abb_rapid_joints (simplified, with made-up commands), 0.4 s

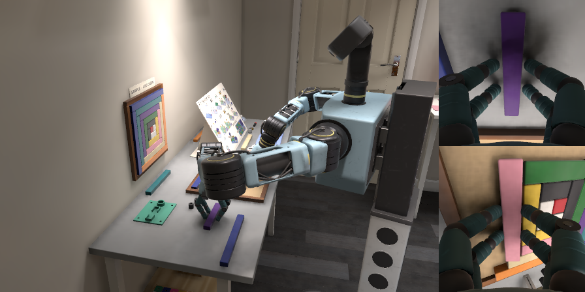R joints 81 38 -97 126 56 -79 76, 411 -59 32, 34 10 -93, 90 26 36, 20, tips 19 -18 131, 19 18 131, -19 18 131, -19 -18 131. L joints 90 64 -104 120 82 -77 -107, 404 240 18, 0 0 -100, 96 29 0, 28, tips 18 22 131, 19 -22 131, -19 -22 131, -19 22 131. Torso joints 630. Base. Camera -154 1069 675, 50 -78 -38, -85 -53 -1
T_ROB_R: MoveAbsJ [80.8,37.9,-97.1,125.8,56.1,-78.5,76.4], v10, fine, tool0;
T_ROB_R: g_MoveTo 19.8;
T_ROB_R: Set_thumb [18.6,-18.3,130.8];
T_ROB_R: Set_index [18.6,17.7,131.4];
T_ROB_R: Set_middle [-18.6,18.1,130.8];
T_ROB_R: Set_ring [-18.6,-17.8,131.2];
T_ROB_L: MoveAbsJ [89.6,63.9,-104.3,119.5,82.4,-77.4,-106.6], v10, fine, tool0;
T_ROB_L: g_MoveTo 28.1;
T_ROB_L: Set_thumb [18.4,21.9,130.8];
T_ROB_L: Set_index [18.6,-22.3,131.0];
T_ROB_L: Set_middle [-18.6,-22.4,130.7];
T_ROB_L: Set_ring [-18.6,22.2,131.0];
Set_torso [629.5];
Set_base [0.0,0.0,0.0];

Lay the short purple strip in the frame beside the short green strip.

T_ROB_R: MoveAbsJ [80.8,38.0,-97.2,125.6,56.0,-78.3,76.1], v10, fine, tool0;
T_ROB_R: g_MoveTo 5.1;
T_ROB_R: Set_thumb [18.6,-15.2,129.9];
T_ROB_R: Set_index [18.6,13.7,129.4];
T_ROB_R: Set_middle [-18.6,15.2,129.8];
T_ROB_R: Set_ring [-18.6,-12.8,129.2];
T_ROB_L: MoveAbsJ [89.5,63.9,-104.3,119.5,82.2,-77.3,-106.6], v10, fine, tool0;
T_ROB_L: g_MoveTo 21.9;
T_ROB_L: Set_thumb [18.4,18.0,130.8];
T_ROB_L: Set_index [18.6,-17.3,131.0];
T_ROB_L: Set_middle [-18.6,-18.4,130.7];
T_ROB_L: Set_ring [-18.6,17.2,131.0];
Set_base [0.2,0.2,0.0];
